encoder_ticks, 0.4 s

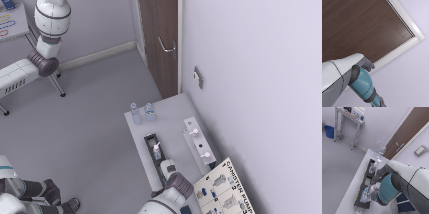R joints 77 82 -82 99 115 -52 -56, 564 -478 138, -1 -1 -100, 51 86 -2, 18, tips 21 38 153, 34 77 155, 9 76 154. L joints 76 13 -11 95 46 -66 86, 821 49 769, 29 -96 0, -96 -29 -2, 119, tips 21 14 152, 30 -130 154, 6 -130 154. Torso joints 555. Camera 312 -804 1458, 31 41 -86, 75 -66 -5
2923,2985,1114,3179,3356,1460,1413,18,21,38,153,34,77,155,9,76,154,2918,2191,1924,3130,2572,1299,3031,119,21,14,152,30,-130,154,6,-130,154,555

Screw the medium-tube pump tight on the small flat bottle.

2905,3041,1103,3296,3063,1625,1925,3,24,53,149,32,68,152,8,70,152,2919,2191,1924,3130,2571,1298,3031,119,21,13,152,30,-130,154,6,-130,154,555
